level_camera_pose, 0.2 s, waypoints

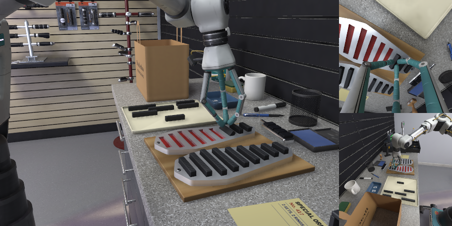R 147 271 700, 16 99 -4, 94 -14 32, 9, tips 0 -11 200, 11 6 199, -6 7 197. Base. Camera 323, 0 33 94, 100 1 0
R537568425516599496594486532009t500500500i500500500m500500500 B500500500

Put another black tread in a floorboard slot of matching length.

R536564426517598497592485536008i500501500
